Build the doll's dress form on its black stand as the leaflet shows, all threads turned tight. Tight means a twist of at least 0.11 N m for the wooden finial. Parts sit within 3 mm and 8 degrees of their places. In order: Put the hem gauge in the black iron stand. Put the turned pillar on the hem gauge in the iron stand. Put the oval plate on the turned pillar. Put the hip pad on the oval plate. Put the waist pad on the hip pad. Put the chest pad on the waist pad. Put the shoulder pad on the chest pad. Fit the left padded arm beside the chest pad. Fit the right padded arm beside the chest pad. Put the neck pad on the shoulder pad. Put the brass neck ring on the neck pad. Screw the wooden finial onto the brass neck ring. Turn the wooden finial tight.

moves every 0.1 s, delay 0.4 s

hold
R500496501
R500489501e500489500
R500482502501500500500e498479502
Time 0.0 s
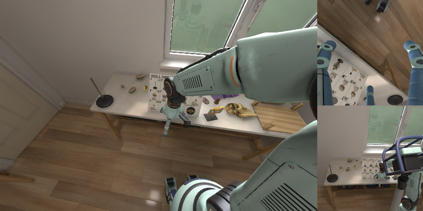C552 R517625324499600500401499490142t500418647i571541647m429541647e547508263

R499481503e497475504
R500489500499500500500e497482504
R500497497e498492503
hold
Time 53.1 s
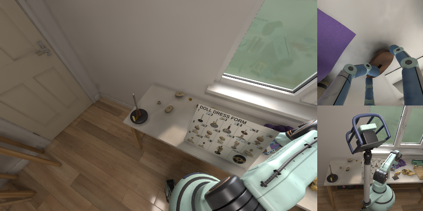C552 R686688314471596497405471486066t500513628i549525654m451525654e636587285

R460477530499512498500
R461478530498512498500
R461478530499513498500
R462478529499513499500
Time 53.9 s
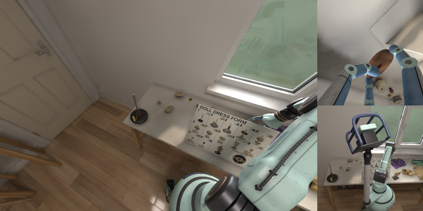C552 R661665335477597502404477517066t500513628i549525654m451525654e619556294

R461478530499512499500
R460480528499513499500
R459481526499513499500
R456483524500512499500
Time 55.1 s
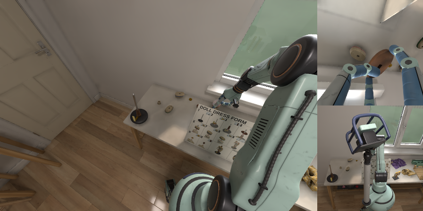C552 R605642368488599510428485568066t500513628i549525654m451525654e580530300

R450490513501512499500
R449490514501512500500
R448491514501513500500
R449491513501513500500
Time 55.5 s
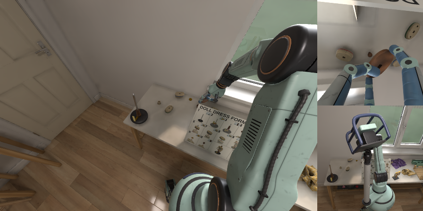C552 R582638374492599513442484580066t500513628i549525654m451525654e568526299

R449491512501513500500
R447490508501513500500
R447491503502513500500
R448491497502513500500
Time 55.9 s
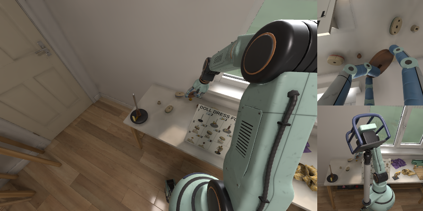C552 R560634380496599516458484589066t500513628i549525654m451525654e558524298

R447491493502513501500
R447491491503512501500
R448492491503512501500
R448492491502513501500
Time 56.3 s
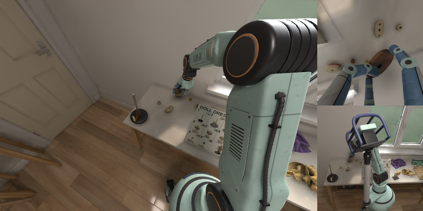C552 R538630382500598518476482596066t500513628i549525654m451525654e548523298

R448491491502513501500
R449491491503512501500
R448492491503512501500
R448492491502513501500
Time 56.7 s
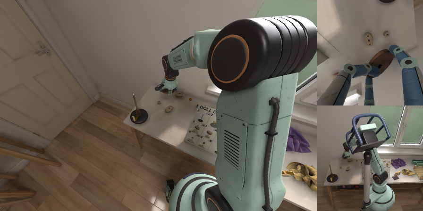C552 R515626378503598522495479598066t500513628i549525654m451525654e539522294

R448492491502513501500
R448492491503512500500
R447491491503512500500
R449492491503512501500
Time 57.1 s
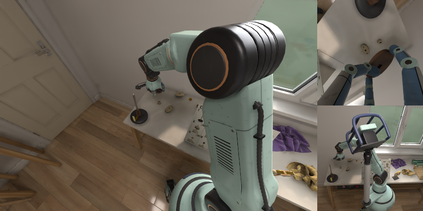C552 R492622374506597524514475596066t500513628i549525654m451525654e529523293

R451493492502512501500
R463500494502509501500
R478509496501505500500
R491509498501502500500
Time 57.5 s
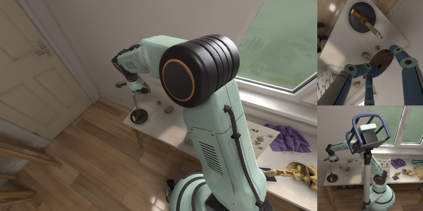C552 R469618370511596526531472591066t500513628i549525654m451525654e518528293

hold
R500500500500500501500
R500500500
hold
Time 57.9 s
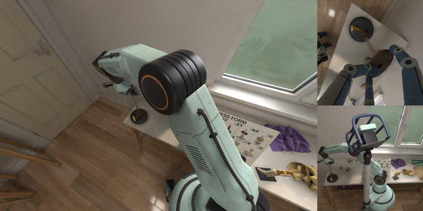C552 R456619368514595527542470586066t500513628i549525654m451525654e508535294

R500501500
R501501501501500499500
R501502502502500499500
R500502501502500499500
R500502501
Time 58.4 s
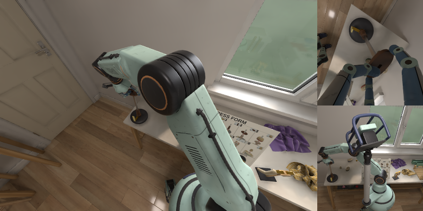C552 R456619368513595527542470586066t500513628i549525654m451525654e507535294

R501503501501500499500
R501504501
R500504500
R500505500
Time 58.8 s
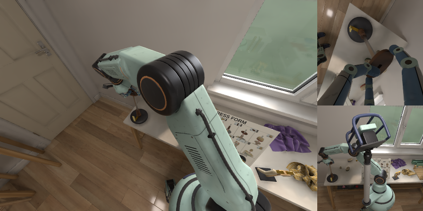C552 R456620368514595529542468585066t500513628i549525654m451525654e507535294

R500505500
R500505500
R500505500
R500505500
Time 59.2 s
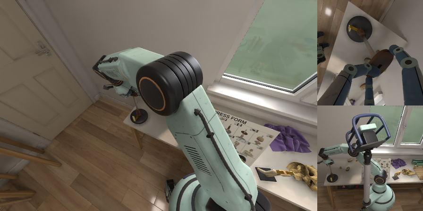C552 R456622369515594530542467585066t500513628i549525654m451525654e506536294

R500506500
R500506500
R500505500
R500505500
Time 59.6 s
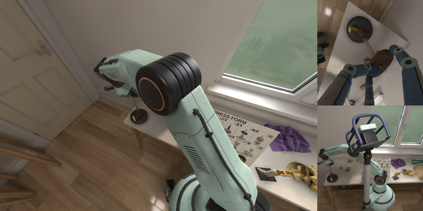C552 R456624369515594530542467585066t500513628i549525654m451525654e506537294

R500505500
R500504500
hold
hold
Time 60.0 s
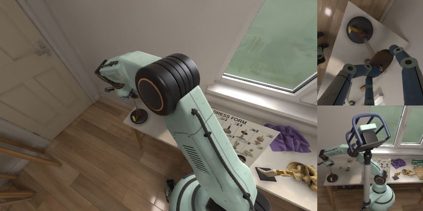C552 R456626369515594530542467585066t500513628i549525654m451525654e506537295

R500509500t500502496
R500519500
R500525500t500502496
R500525500t500502496
